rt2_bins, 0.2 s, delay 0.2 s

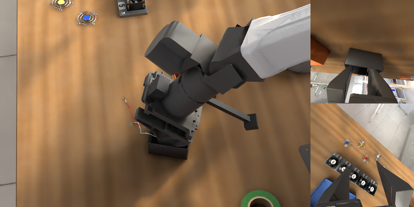R 307 -306 130, 66 7 -75, 58 -69 44, 75. L 305 130 16, 49 -24 -84, 43 90 0, 40. Camera 433 602 752, -13 -59 -80, -97 25 -2

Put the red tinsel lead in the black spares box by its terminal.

0 128 128 128 128 128 128 0 129 127 149 128 127 128 130
